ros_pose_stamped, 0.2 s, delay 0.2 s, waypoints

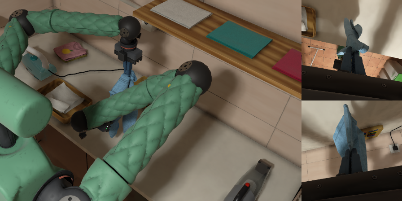R 579 92 195, 81 0 -58, 1 100 0, 2. L 675 92 416, 0 -1 -100, 0 -100 1, 4. Base. Camera -229 -648 1340, 61 41 -68, 62 -78 8
right_pose: {position: {x: 0.5792, y: 0.0924, z: 0.1947}, orientation: {x: 0.004, y: 0.889, z: 0.000, w: 0.458}}
right_gripper: {position: 0.0024}
left_pose: {position: {x: 0.6755, y: 0.0918, z: 0.4163}, orientation: {x: 1.000, y: 0.000, z: 0.000, w: 0.004}}
left_gripper: {position: 0.0042}
base: {forward: 0.0000, left: 0.0000, turn_left: 0.000}

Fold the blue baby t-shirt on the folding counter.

right_pose: {position: {x: 0.5461, y: 0.0536, z: 0.2247}, orientation: {x: 0.005, y: 0.934, z: -0.002, w: 0.357}}
right_gripper: {position: 0.0004}
left_pose: {position: {x: 0.6924, y: 0.0542, z: 0.4063}, orientation: {x: 1.000, y: 0.000, z: 0.001, w: 0.004}}
left_gripper: {position: 0.0065}
base: {forward: 0.0002, left: 0.0000, turn_left: 0.000}
